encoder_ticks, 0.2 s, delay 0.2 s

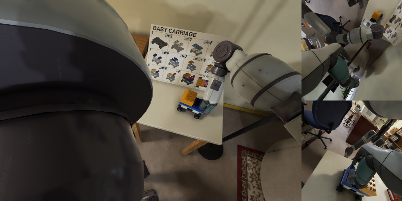R joints 93 -9 -99 74 104 -108 -134, 482 225 852, -5 -4 -100, -75 -66 6, 7, tips 24 39 133, 26 78 136, 9 55 79. L joints 21 131 19 121 -42 43 58, 613 270 1408, 90 -3 -44, 36 63 69, 53, tips 22 -8 153, 21 -108 154, 9 -54 93. Torso joints 496. Base. Head 67 62. Camera 130 60 1445, 18 44 -88, 92 -38 0
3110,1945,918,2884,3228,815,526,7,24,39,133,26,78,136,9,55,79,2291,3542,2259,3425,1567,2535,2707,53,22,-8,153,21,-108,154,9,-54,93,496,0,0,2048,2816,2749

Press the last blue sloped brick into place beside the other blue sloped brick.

3107,1943,917,2879,3226,816,524,0,25,43,131,27,73,133,9,55,79,2291,3542,2260,3425,1567,2535,2707,53,22,-8,153,21,-109,154,9,-54,93,496,0,0,2048,2816,2749
